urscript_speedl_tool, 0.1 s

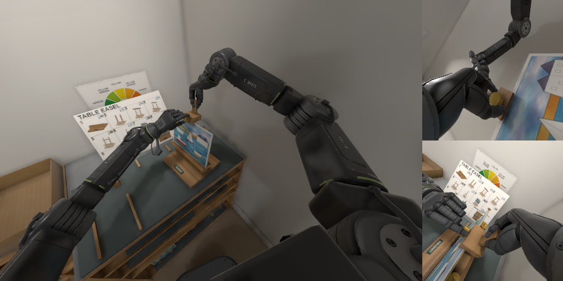R -64 307 510, -14 98 -15, -71 1 70, 4, tips 11 29 104, 19 44 105, 3 48 105, -11 41 103, -23 43 92. L -106 346 470, 68 25 69, -50 84 19, 19, tips 13 -17 104, 13 -61 105, 6 -36 63, -8 -34 56, -18 -33 50. Base. Head -20 45. Camera 648, 0 71 71, 100 0 0

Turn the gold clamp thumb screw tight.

speedl(in_tool([0.000, 0.000, 0.000, 0.00, 0.00, 0.00]), a=5) # right
rq_move(255) # right
set_thumb([0.000, 0.000, 0.000]) # right
set_index([0.000, 0.000, 0.000]) # right
set_middle([0.000, 0.000, 0.000]) # right
set_ring([0.000, 0.000, 0.000]) # right
set_little([0.000, 0.000, 0.000]) # right
speedl(in_tool([0.000, -0.003, -0.002, 0.02, -0.02, -0.18]), a=5) # left
rq_move(212) # left
set_thumb([0.000, -0.011, 0.000]) # left
set_index([0.000, 0.017, 0.000]) # left
set_middle([0.000, 0.000, 0.000]) # left
set_ring([0.000, 0.000, 0.000]) # left
set_little([0.000, 0.000, 0.000]) # left
set_base([0.000, 0.000, 0.00])
set_head([0.00, 0.00])
